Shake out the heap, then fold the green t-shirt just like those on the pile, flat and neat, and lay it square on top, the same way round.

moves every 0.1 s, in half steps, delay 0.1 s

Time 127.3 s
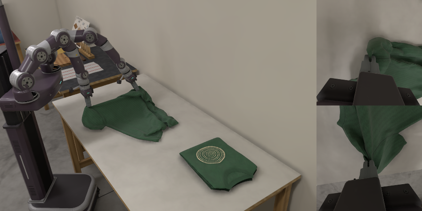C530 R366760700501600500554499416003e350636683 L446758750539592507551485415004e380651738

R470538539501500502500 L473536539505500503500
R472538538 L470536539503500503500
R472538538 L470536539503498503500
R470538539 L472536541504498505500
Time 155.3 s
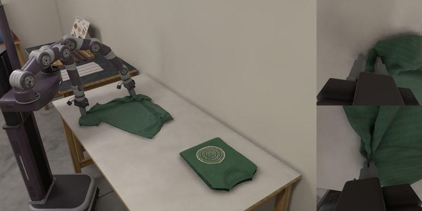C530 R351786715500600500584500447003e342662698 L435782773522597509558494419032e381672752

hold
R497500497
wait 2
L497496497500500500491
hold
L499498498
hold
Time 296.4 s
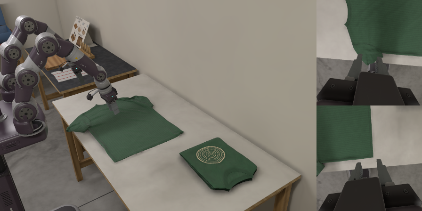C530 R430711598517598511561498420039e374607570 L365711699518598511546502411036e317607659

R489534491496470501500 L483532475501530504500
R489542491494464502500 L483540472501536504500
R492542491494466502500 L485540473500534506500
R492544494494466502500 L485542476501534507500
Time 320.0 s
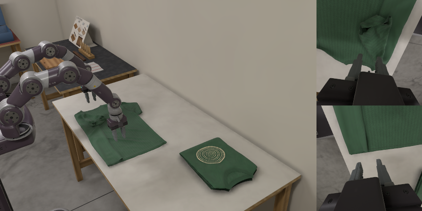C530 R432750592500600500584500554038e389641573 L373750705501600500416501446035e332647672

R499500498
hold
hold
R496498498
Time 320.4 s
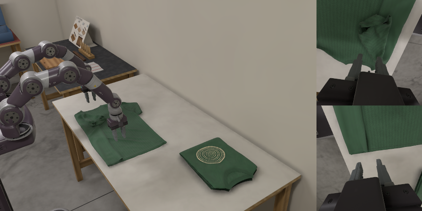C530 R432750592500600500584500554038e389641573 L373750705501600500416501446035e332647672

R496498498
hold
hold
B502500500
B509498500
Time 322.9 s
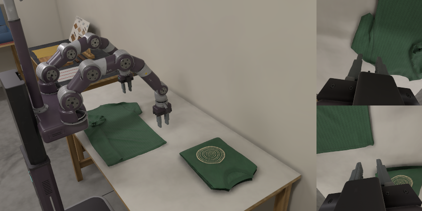C530 R491750619500600500584500555038e449641600 L431750732501600500416501445035e391647698

hold
hold
L483496483500486500500
L471498470500470500500
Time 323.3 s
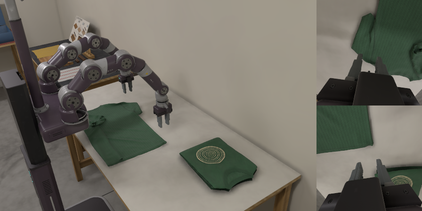C530 R492750619500600500584500555038e449641600 L431750732501600500417501444035e390646698

L467500465500466500500
L465500466500466500500
L465498466500466500500
L467498468498466501500
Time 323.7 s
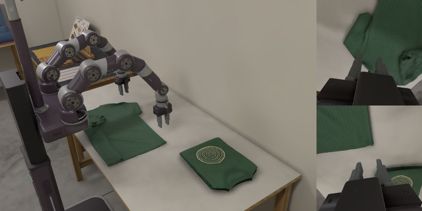C530 R492750619500600500584500555038e449641600 L423751724501600501437501423035e388640695

L467500468498466501500
L467502468498466501500
L467502468498466501500
L468500469501466502500
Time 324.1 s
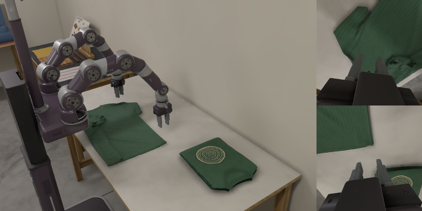C530 R492750619500600500584500555038e449641600 L417751718501600500456500410035e386636693

L469500471501466502500
L468502469498466501500
L469502471500466500500
L469502474500466500497
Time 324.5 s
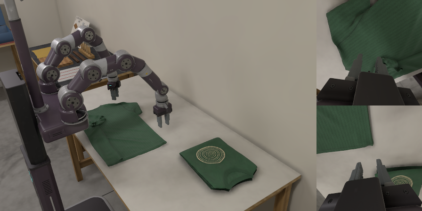C530 R492750619500600500584500555038e449641600 L411752712500600500481500402035e385633691

L469502474498466501500
L468502472498466501500
L468504472500466500500
L466506474500466500500
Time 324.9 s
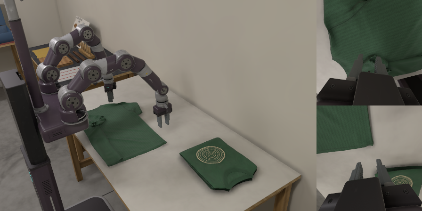C530 R492750619500600500584500555038e449641600 L404753706500600500507500400032e383631689

L466508474500466500500
L466510474500466500500
L468514472500466500500
L468516472500466500500
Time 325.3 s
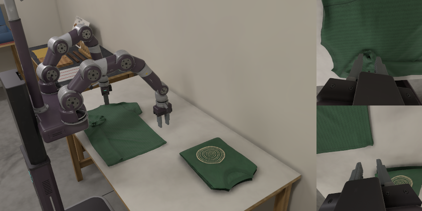C530 R492750619500600500584500555038e449641600 L397755700500600500533500405032e382631689

L468516475500466500500
L468518475500468500500
L468520475500466500500
Re500502500 L468522475500466500500e511520506
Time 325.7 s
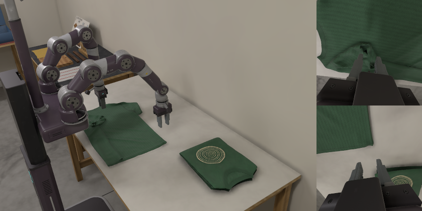C530 R492750619500600500584500555038e449641600 L390760694500600500558500419032e383634689

L469522477498466501500
L470522478500466500497
L470524478500466500500
L472522480500468500500
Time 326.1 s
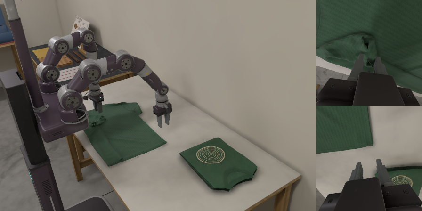C530 R492750619500600500584500555038e449641600 L384765690500600500575500434029e384639690

L482514489500482500500
L493504495500494500500
hold
hold
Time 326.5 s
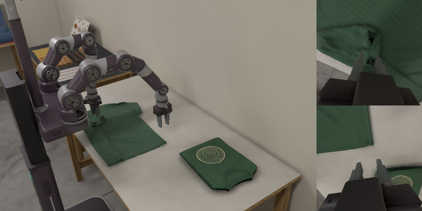C530 R492750619500600500584500555038e449641600 L381768688500600500583500444029e385641691

hold
hold
L500500500
hold
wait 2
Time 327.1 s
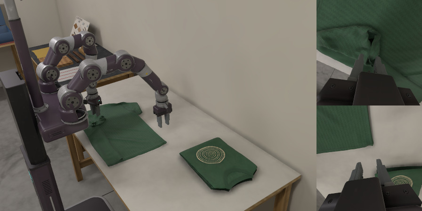C530 R492750619500600500584500555038e449641600 L382768688500600500583500444029e385641691

L498518501
L497536500
L499544498
L499544498
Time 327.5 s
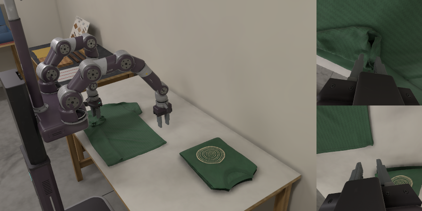C530 R492750619500600500584500555038e449641600 L382774688500600500583500444029e387648692

L496544498
L496540498
L499522498
L499506498
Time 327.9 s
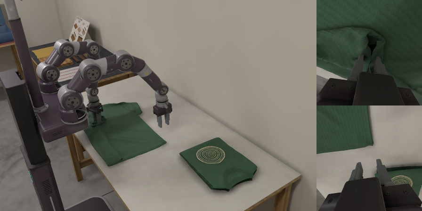C530 R492750619500600500584500555038e449641600 L382783688500600500583500444029e389656694

hold
hold
hold
hold
L498498501500500500493
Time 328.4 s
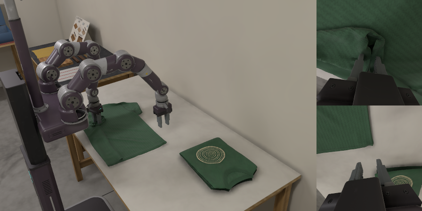C530 R492750619500600500584500555038e449641600 L382783688500600500583500444029e389657694

hold
L499498498
hold
L499498498502500499493
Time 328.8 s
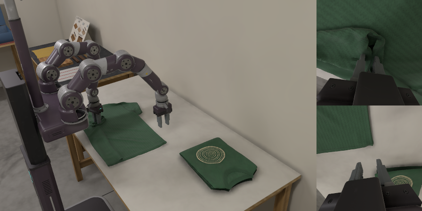C530 R492750619500600500584500555038e449641600 L382783688500600500583500444015e389656694

hold
hold
hold
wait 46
L499500498500500500494
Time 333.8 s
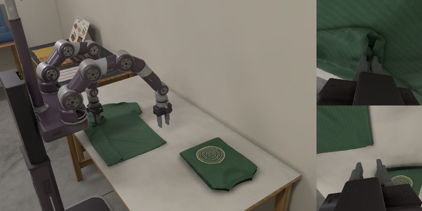C530 R492750619500600500584500555038e449641600 L382783688500600500583500444015e389656694

hold
L497498500500500500497
hold
L499498498500500500505
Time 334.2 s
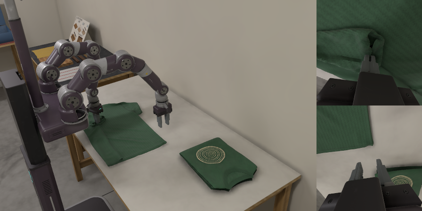C530 R492750619500600500584500555038e449641600 L382783688500600500583500444003e388656694

L499500498500500500497
L500500500500500500497
hold
hold
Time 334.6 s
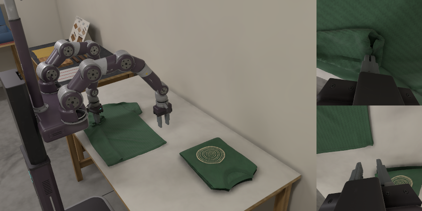C530 R492750619500600500584500555038e449641600 L382783688500600500583500444003e389657694

L497498500500500500497
hold
hold
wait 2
L507492502500494500500
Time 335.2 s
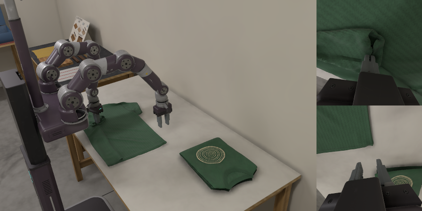C530 R492750619500600500584500555038e449641600 L382783688500600500583500444002e389657694

L515484502500490500500
L518482503500488500500
L518482503500486500500
L518482503499486498500
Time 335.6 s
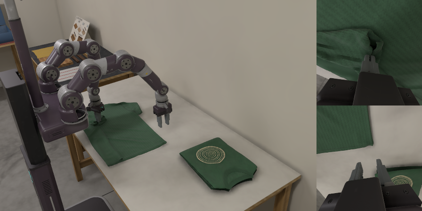C530 R492750619500600500584500555038e449641600 L385780689500600500587500450002e389653692

L515482502499486498500
L508488503
hold
hold
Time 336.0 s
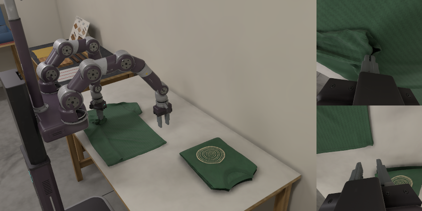C530 R492750619500600500584500555038e449641600 L388777689500600500590500457002e389650691

hold
hold
L505500509500492500500
L511500519501484502500
L514498522501480502500
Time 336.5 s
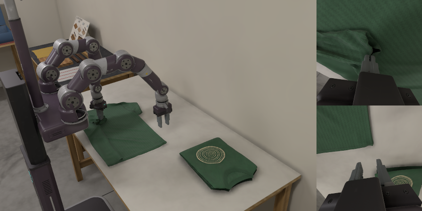C530 R492750619500600500584500555038e449641600 L389777691500600500592500460002e389650692

L515498524502480499500
L513502524502482499500
L510504523500482500500
L508506525500482500500
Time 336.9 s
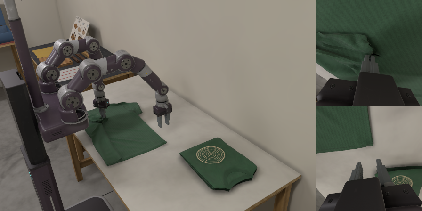C530 R492750619500600500584500555038e449641600 L392778697500600500597500476002e389651694

L510504523502482499500
L506502513
L500500503500496500500
hold
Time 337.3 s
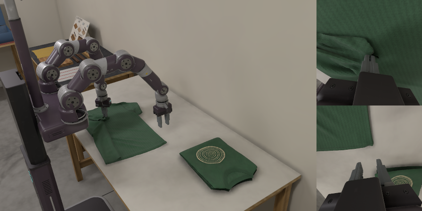C530 R492750619500600500584500555038e449641600 L394779700500600500599500484002e388652696

hold
hold
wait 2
L495502488500504500500
L490504477500508500500
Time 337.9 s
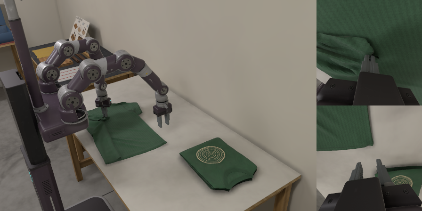C530 R492750619500600500584500555038e449641600 L394779700500600500599500484002e388652695

L488504474500510500500
L489504475500510500500
L486506475499508498500
L485506476499508498500
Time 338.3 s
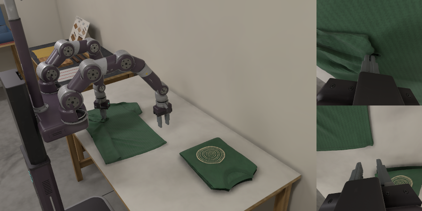C530 R492750619500600500584500555038e449641600 L391780694500600500597500476002e390654693

L486504478500510500500
L486504478500508500500
L491502487500504500500
L496500495500502500500
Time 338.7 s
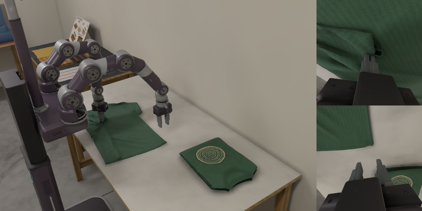C530 R492750619500600500584500555038e449641600 L389781690500600500596500471002e390655691

hold
hold
L500498500500500500510
L500498500500500500518
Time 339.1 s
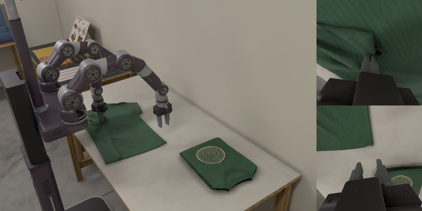C530 R492750619500600500584500555038e449641600 L389781690500600500595500470012e390655691

hold
L498498501
L498496501
L500492500500500500503
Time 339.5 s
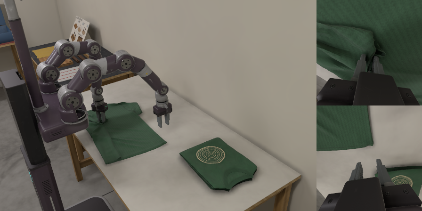C530 R492750619500600500584500555038e449641600 L389781690500600500595500470020e390654691

L500478500
L500466503
L500460506
L501460504500500500503
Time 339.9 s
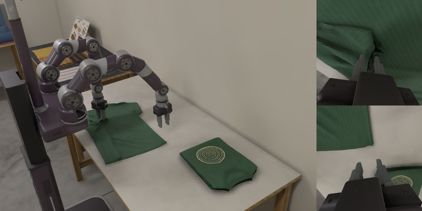C530 R492750619500600500584500555038e449641600 L389775691500600500595500470023e389648691

L501460504
L501464504
L500478503
hold
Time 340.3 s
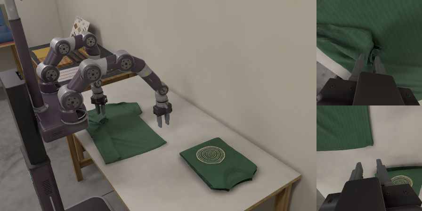C530 R492750619500600500584500555038e449641600 L390768692500600500595500470026e387641689

L499498498
hold
L499498498500498500500
L503500500500486500500
L508504501500476500500
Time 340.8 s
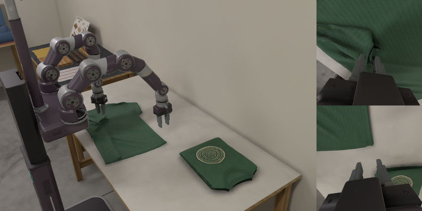C530 R492750619500600500584500555038e449641600 L390768692500600500597500474026e387641689

L510504502500470500500
L510504502502470499500
L510504499502470499500
L510502499500470500503
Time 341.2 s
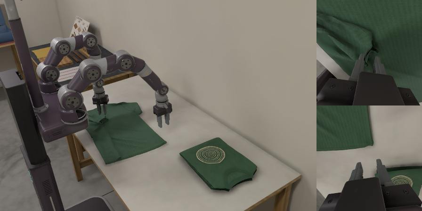C530 R492750619500600500584500555038e449641600 L393769692500600500600500497026e388643689

L510502502500470500500
L510504502500470500500
L511504501500470500500
L510504499500468500500
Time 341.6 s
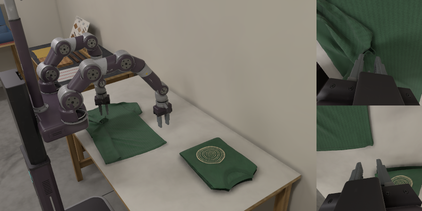C530 R492750619500600500584500555038e449641600 L395770692500600500598500520029e389644688

L510502502502468499500
L510502502500472497500e492506491
Re496506498 L506502500499484498500e486506491
hold
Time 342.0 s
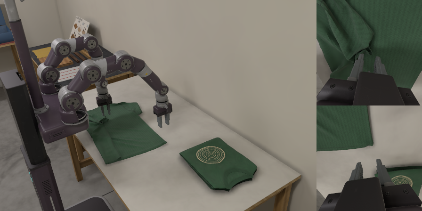C530 R492751619500600500584500555038e448642600 L397771692500600500592500538029e388645687

hold
L497500500500500500500
hold
L499500498500498500500
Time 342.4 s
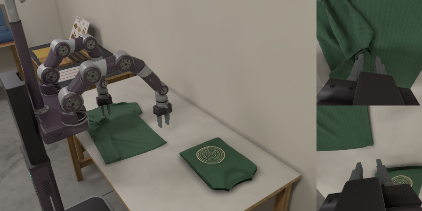C530 R492750619500600500584500555038e448642600 L397771693500600500592500539029e388645687

L499506498500486500500
L500512500500474500500
L500516503503466500500
L500518503503466500500
